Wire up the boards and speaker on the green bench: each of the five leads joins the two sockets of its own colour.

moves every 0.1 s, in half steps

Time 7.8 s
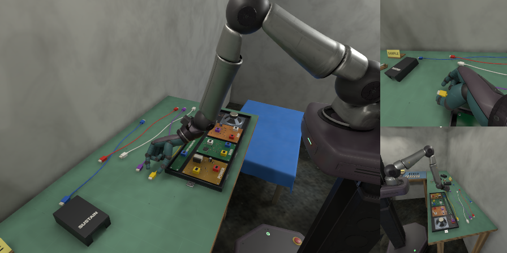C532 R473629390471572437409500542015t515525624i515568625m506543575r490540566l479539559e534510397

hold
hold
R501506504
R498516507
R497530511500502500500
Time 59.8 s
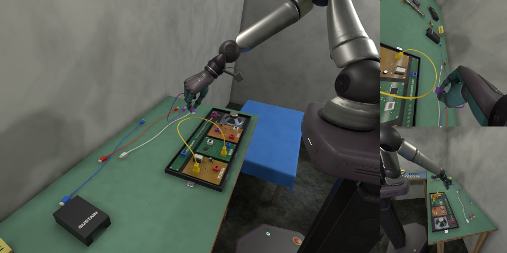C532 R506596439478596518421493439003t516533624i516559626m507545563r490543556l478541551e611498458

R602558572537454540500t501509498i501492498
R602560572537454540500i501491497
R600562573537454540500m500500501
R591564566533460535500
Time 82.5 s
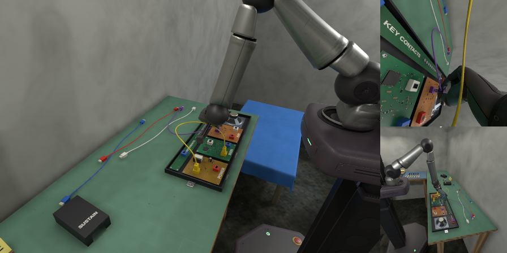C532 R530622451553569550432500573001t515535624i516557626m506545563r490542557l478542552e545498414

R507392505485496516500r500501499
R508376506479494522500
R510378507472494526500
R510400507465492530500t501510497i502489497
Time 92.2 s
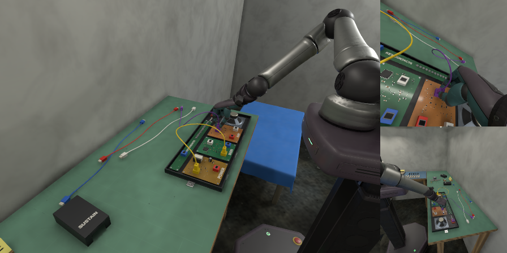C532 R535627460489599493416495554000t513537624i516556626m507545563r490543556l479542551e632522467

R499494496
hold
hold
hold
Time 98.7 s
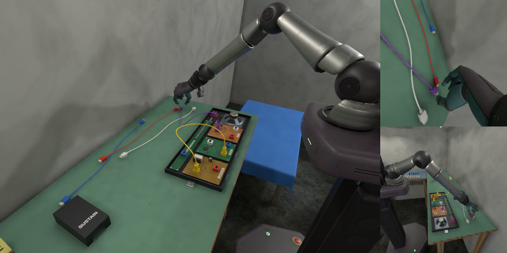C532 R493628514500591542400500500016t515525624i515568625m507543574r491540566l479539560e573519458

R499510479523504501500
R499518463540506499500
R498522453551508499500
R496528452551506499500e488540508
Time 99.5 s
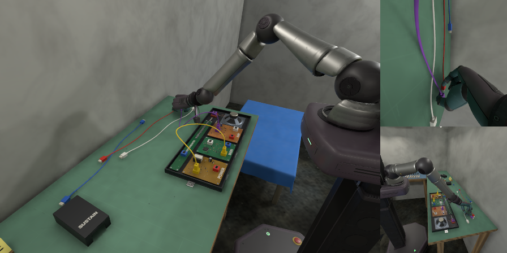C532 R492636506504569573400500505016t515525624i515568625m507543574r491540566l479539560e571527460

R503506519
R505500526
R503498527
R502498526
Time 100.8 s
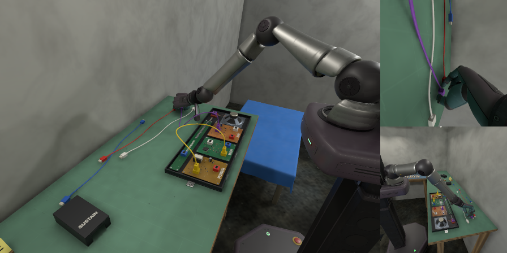C532 R492636512504568573400500505010t515528624i515565625m507543574r491540566l479539560e572529461

Rt500503500i500496500
Rt500503500i500496500
Rt500503500i500496500
Rt500503500i500496500
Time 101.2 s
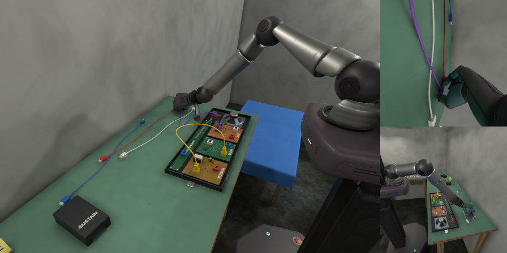C532 R492636512504568573400500505005t515532624i516560625m507543574r491540566l479539560e572529461

Rt500503500i501496500
Rt500503500i501495500
Rt500501500i500498500
Rt501506498i501493497m500500499r500500499l500500499
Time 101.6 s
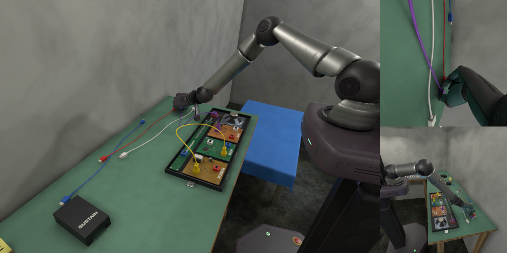C532 R492636512504568573400499505002t515533624i516558626m507543574r491540566l479539560e572529461

Rt501513496i502487495m500500497r500500497l500500497
Rt501511496i502489495
R501494499t501506498i501494498m500500497r500500497l501500497
R501484499m500500497r500500497
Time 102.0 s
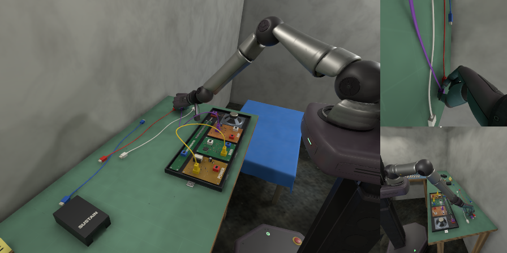C532 R492636512504568573400500505001t515534624i516557625m507543571r491540563l479539556e572529461

R501468499m500500497l500501498
R501448499m500500497r499500497l500500498e506460492
R501448499e505460490
R501464499m500500497r500501498l500501498e505472493
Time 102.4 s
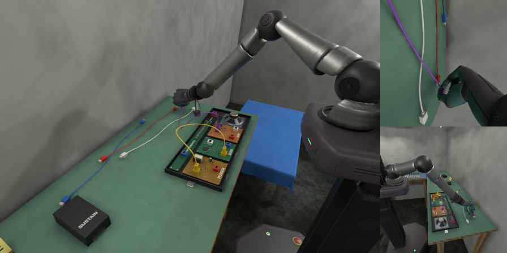C532 R492629513504568573400499505001t515534624i516557625m507543568r490540559l479540554e573524460

Re500490497
hold
Rm500501498r499501499l500501499
hold
R503494497
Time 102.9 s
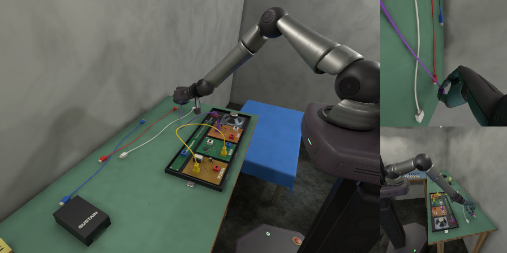C532 R492628512504568573400500505001t515534624i516557625m507544564r490541558l478542552e573522460

R507482496494502500500i501493498r500501499
R513464493487502501500
R526436493473506503500
R540416487459510505500
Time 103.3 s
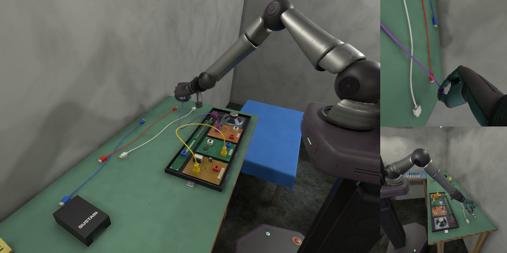C532 R495621511505575566400499508002t515534624i516557625m507545564r490542557l478542552e575516458

R549416485444512508500t500507498m500500499r500501499l500500499
R552434482437512512500t501509498i502491497
R553450484433514513500t501511497i502489496
R554462485433514513500t501513496i502487495
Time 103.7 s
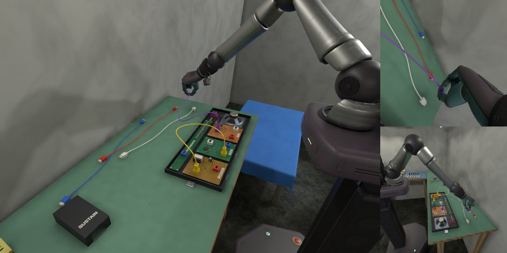C532 R503612508503592538401497515001t515534624i516557625m507545563r490543556l478542551e579500452

R557466485433514513500t501514495i502485494e504472480
R559472484431514514500t502516494i503484493e514488498
R563482483431514517500e529504517
R567494482433514518500
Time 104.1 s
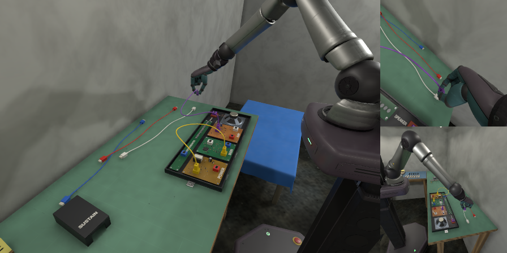C532 R514607504495600494403497526000t515535624i517556625m507545563r490543556l478542551e582497450

R572508480434514523500
R573514479434514526500
R575518478434514526500
R573520479437514523500
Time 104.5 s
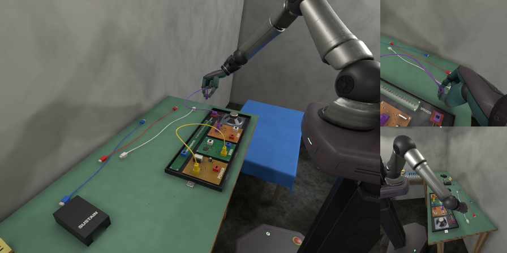C532 R524609500481590461406495534000t515535623i518556625m507545563r490543556l478542551e593503459

R563528480445512520500
R550538481455510517500t502510497i500489496
R533552486471506513500t502505499i500494498
R519558491483504508500i500494498
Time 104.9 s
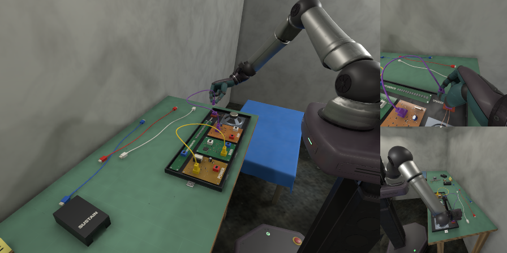C532 R533615496469573439409496542001t516534624i516557625m507545563r490543556l478542551e601514466

R509552495
R503536497t501507498
R501520499
hold
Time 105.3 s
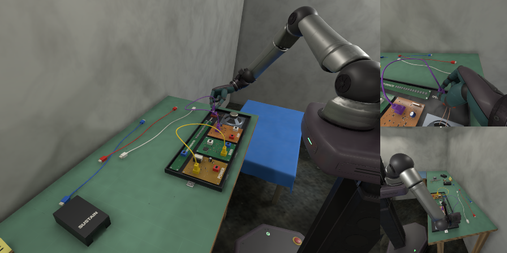C532 R533622496467571437410496542002t516534624i516557625m507545563r490543556l478542551e602521469

hold
hold
hold
hold
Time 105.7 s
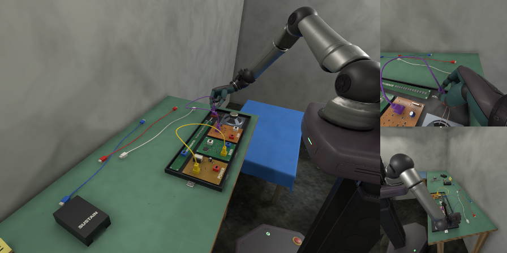C532 R533623496468571437410496542002t516534624i516557625m507545563r490543556l478542551e602521469

hold
hold
R501512499t500506498i501494498
R501526499501498499500i501495498m500500501r500500501l501500501
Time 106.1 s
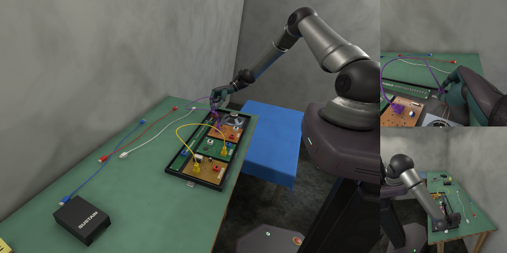C532 R534624496468571437410496542002t516534624i516557625m507545563r490543556l478542551e602522469

R502524496516500494500t500505499
R502508496533502486500t500505499i501495499
R500494494547504481500m499500501r500499501l500499501e487424471
R500492494552504477500
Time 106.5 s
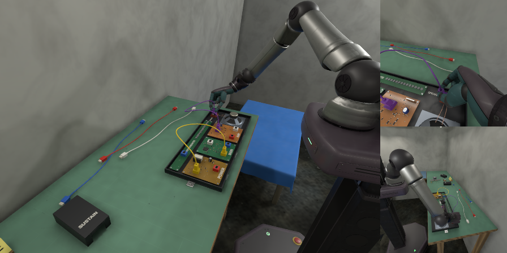C532 R534626496473584453410495543002t516534624i516557626m506544564r490542558l478541552e601517467

R500492494553504475500t500504499m500500501
R500494494553502475500
R499494493553502475500
R499496490552504474500
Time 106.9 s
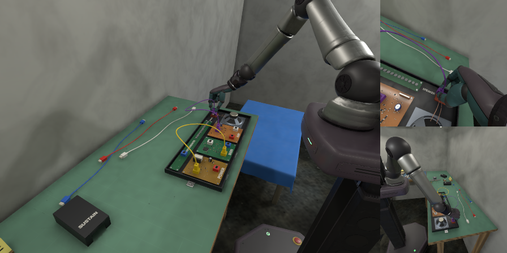C532 R533626496486597482410495543002t516534624i516557626m507544565r490542558l478541553e600506462

R499498487546504476500
R501500486538502479500e628554529
R503498489532500481500e636584535
R503488497523502490500e594562522
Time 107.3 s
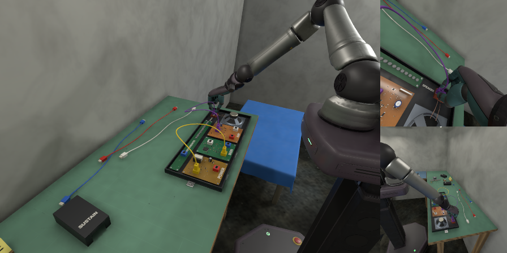C532 R534627495498600504410497543002t516534624i516557626m507544565r490542558l478541553e618511465

R501480504513502496500i500496498m500500501r500500501l501500501e537518504
R504486504499500501500
R507490513488500505500
R509490522490500507500
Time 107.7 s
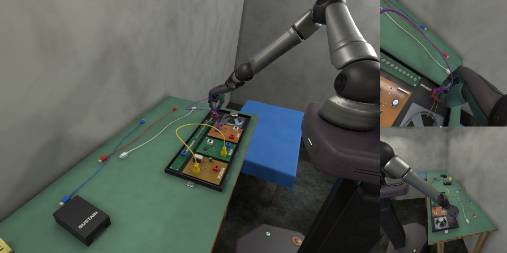C532 R535625497498600503410497543002t516534624i516557625m507544566r490542559l479541553e619510464

R509490527494502505500
R508492517
R504496507499500501500
hold
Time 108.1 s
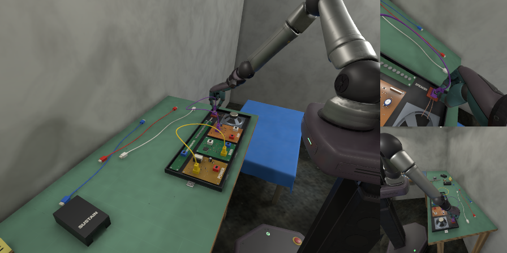C532 R535624500496600502410496544002t516534624i516557625m507544566r490542559l479541553e609503461

hold
R501498499
hold
hold
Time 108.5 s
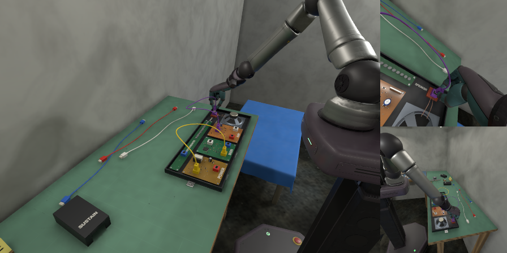C532 R535624500496600501410496544002t516534624i516557625m507544566r490542559l479541553e608503461

hold
hold
R502504496496500498500
R503508497494500497500
R500508497
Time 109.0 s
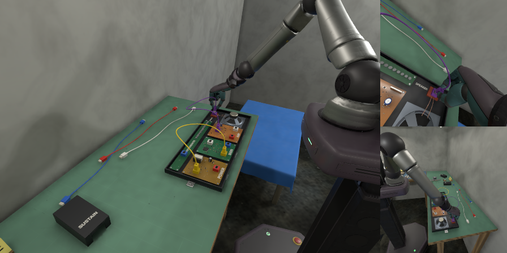C532 R535625500497600500410497544002t516534624i516557625m507544566r490542559l479541553e604502460

hold
R503502497
R506502497t500505499i501494499
R503504497t500506498i501493498r500500499l500500499
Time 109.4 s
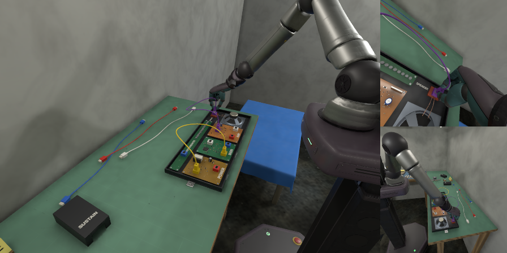C532 R536625500497600499410498544002t516534624i516557625m507544566r490542559l479541553e603502460

Rt500507498i501492498m500500498r500501498l500501499
Rt501509497i502491497l500501498
Rt501510497i502490496m500500498r500501498
Rt501511497i502488496
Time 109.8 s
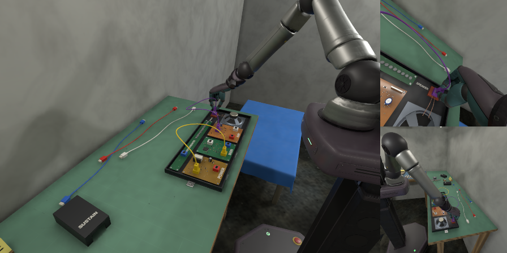C532 R535625500497600499410498544001t515534624i517557625m507545564r490543557l478542552e603502460

Rm500500499
hold
hold
R500506497500502500500t502520492i503480491m500500501
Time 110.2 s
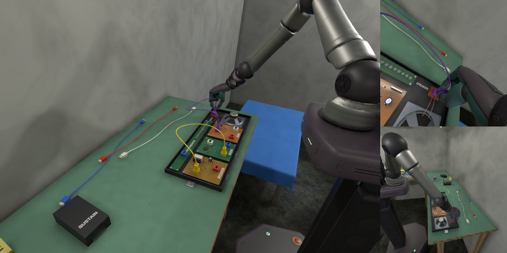C532 R535625500497600499410498544001t515534624i517556625m507545563r490543556l478542551e603502460

R500510497500506500500t504531485i506469483r499500500
R499514496500502500500t505534483i504467480
R499516496501492501500i500466479m500500499
R499518499501488501500t510532484i505465479
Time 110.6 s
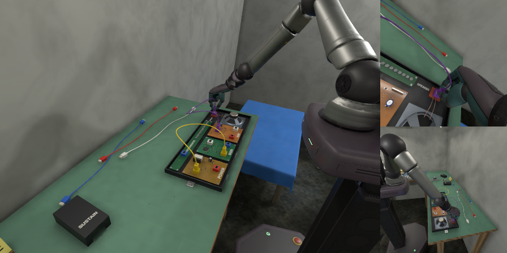C532 R535626499496600500410497543000t511537623i517556625m507545564r490543556l478542551e605504461

R500518500499494496500i506466480r500500499
R500518500497506494500t508533484
R501520499499518496500
R506520497499528499500
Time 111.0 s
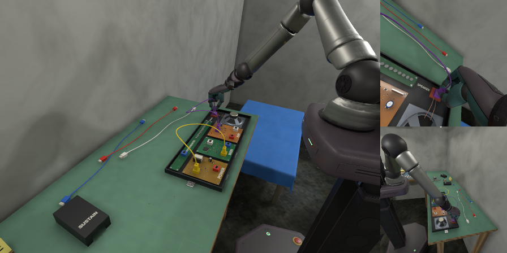C532 R534626499498600499412498547000t509537623i517555625m507545563r490543556l478542551e603503461

R507518499497532497500
R508516500499526499500
R508518500501516504500
R508518500503502506500
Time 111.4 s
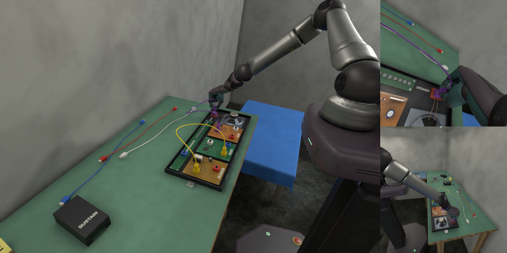C532 R535626499496600500419497558000t508538622i517555625m507545563r490543556l478542551e622515466

R506520500500488500500
R504520502499482496500
R503520503499486496500
hold
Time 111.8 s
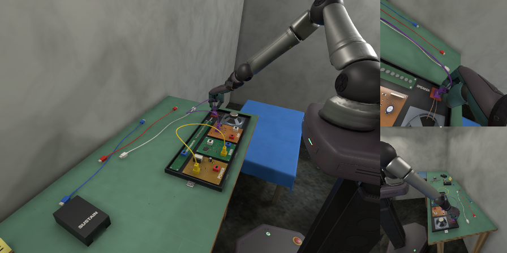C532 R535626499497600500415497552000t508537622i517555625m507545563r490543556l478542551e617511465

hold
hold
hold
R504520502500494500500
R504520502501486504500
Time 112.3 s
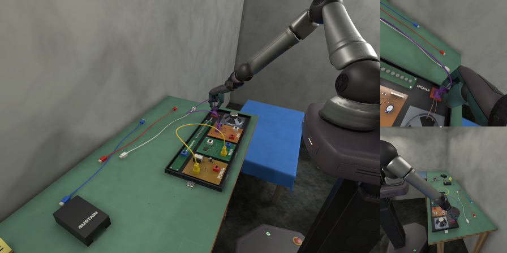C532 R535626499496600500414497551000t509537622i517555625m507545563r490543556l478542551e615510464

hold
R503520503499496496500
R504522502496512493500
R507522502497528497500
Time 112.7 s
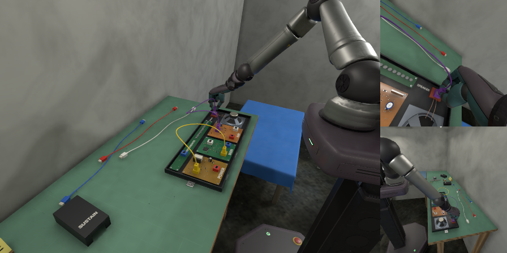C532 R534626499496600500412497548000t509537623i517555625m507545563r490543556l478542551e612508463

R511520503499540501500
R511516506499544499500
R510506505503538500500
R508510500505524506500t519528487i505472482m500501500
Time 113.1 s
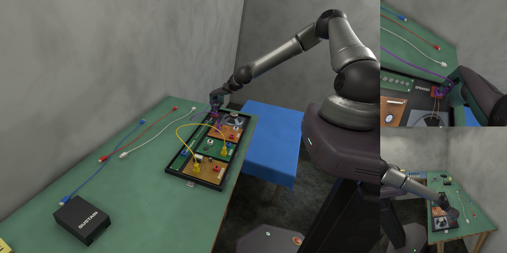C532 R536629499497600499426498567000t498544619i518546622m507544563r490543556l478542551e628524468

R504514499505504509500t519524490i504477486
R503516500501482501500t519519494i503483491
R500516500500474497500t519513498i502490495m500499502r500500501l500500501
Rt519508500i501494497m500499503r500500502
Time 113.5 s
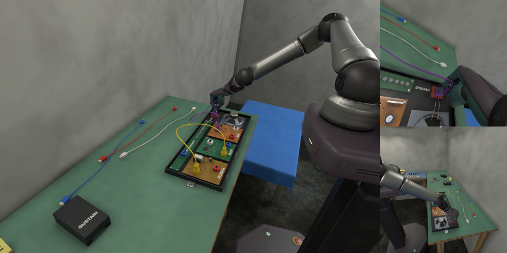C532 R535629499495600501423495564000t497544618i518544621m507545563r490543556l478542551e629524468

R501516501499492499500t519507501i501496499m500499503r500499503l501499502
Rt519509500i500496499m500499503l501499502
Rt518510499i500495498
Rt519513497i501492496
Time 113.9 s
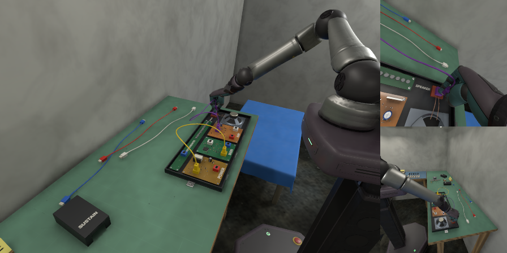C532 R535630500495600501421496561000t497542620i518543622m507544565r490542559l479541553e627523468

Rt519515497
Rt519515497i501490495
R503506497t519510499i501495498
Rt519505502i500501501m500500503r500500501
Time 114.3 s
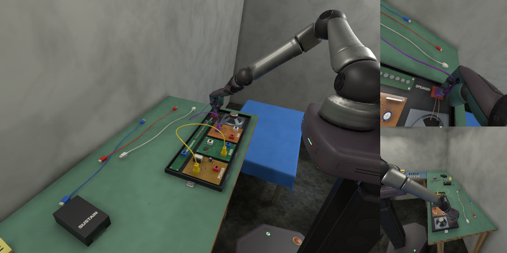C532 R535630500495600501421496561000t497543619i519542621m507544565r490542559l478541554e627523468

hold
Rt518506501i499498499l500500501
Rt518509500i500495498
Rt518510499i501493497
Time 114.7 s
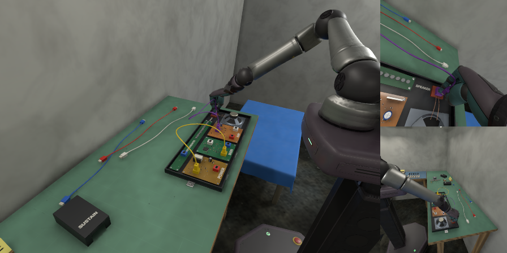C532 R535630499495600501421496561000t497542620i518545623m507544566r490542560l478541554e627523468

Rt518512498i501492496
R501498499t519513498i502491496
Rt519514497i502490495m500500501
R503496497t518515497i501489495m500501500r500500499l501500499
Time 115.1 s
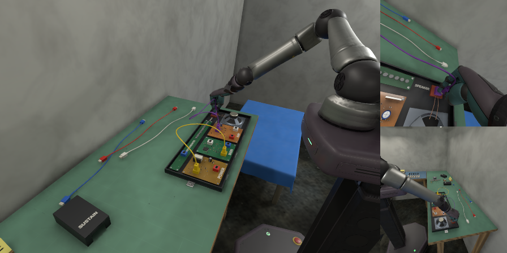C532 R536630500496600501421496561000t500544621i521545623m507544567r490542560l478541555e627522468

R499492493t516514496i499488494m500501498r500500498l501500498
R500488497t517512498i500489495m500500497r500501497
Rt518506500i500496498m500500497l500501498
Rt518504502i500499500r500501498
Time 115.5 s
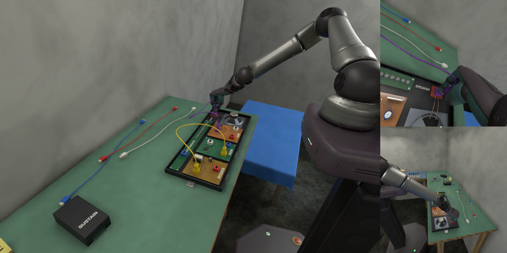C532 R535629499495600500421496561000t498543620i519545623m507544565r490542558l479541552e627521468

R501498499
Rt517505501m500500499
Rt514509499i500493497m500500501
Rt512511498r500500501
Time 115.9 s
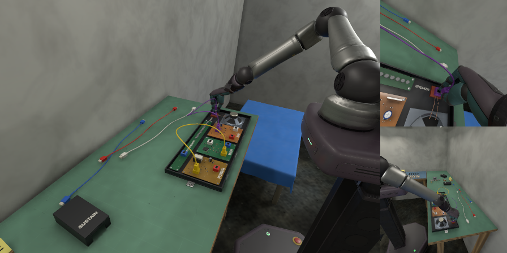C532 R536629499495600500421496561000t505536624i517552626m507544563r490543557l478541552e627521468

hold
Rl500500501
hold
Ri501494498
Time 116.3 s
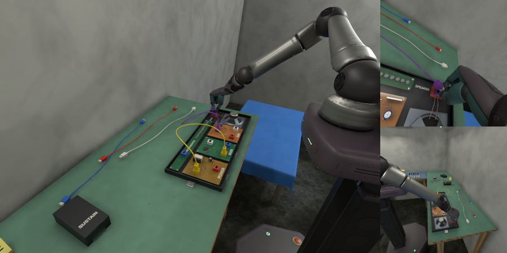C532 R536629500495600500421496561000t512540624i517549625m507544564r490543558l478541552e627521468

Rt504508498
Rt504509497i502492497r500500499l501500500
Rt504510497i502490497m500500499l501500499
Rt504512496i502489496
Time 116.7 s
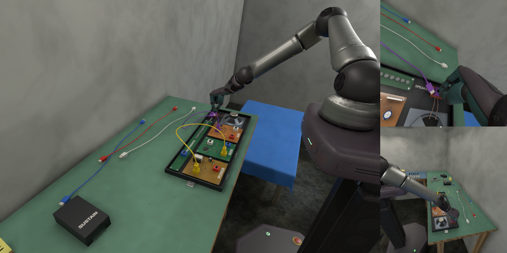C532 R536629500495600500421496561000t512541624i518549625m507544564r490543557l478542552e627521468

Rt504513496i501488495m500501499r500500499l500500499
R500496497t504514495i501487494
R500484497t503507498i500495498m500501498r499501498l500501498
R500474497t504504499i501498500m500500501r499500500l501500500
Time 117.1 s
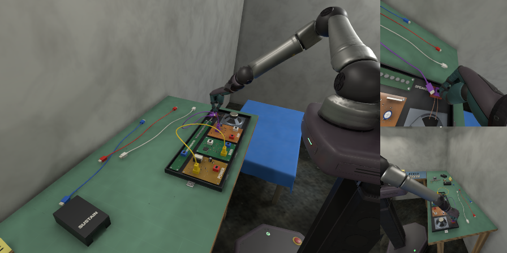C532 R536628500495600500421496561000t512540624i517549625m507545563r490543556l478542551e626520467

R501476499m500499503r500499502l501499502
Rt503504499i501497499m500499504r500499503l501499503
Rt502502499i500500499m500499504r500499503l500499503
Ri500501500m500499504r500499504l500499504
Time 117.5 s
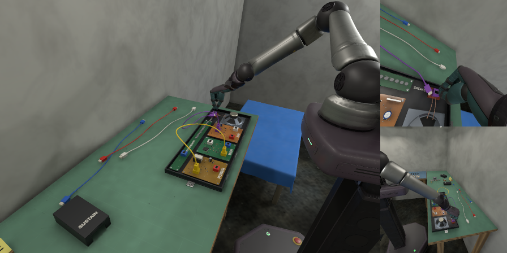C532 R536625500495600500421496561000t512539624i518549625m507544567r490542559l479541553e625516466

Rm500499504r500499504
Rt502504499i500501500m500500503r500499503l501499503
hold
hold
